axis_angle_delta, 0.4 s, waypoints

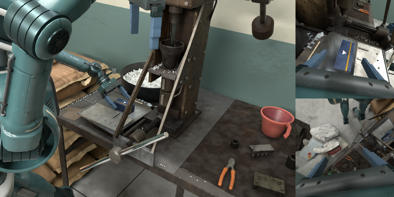R 359 -212 596, 0 0 -100, 0 100 0, 110. L 497 326 86, 46 -63 -62, -80 -60 1, 110. Base. Camera 87 -818 800, 38 78 -49, 91 -41 6

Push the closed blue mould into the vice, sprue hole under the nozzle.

right position: 0.0 0.0 0.0
left position: -0.2 -0.3 -0.4; rotation: -0.52 -0.42 -0.74 5.1
base: 0.0 0.0 0.0
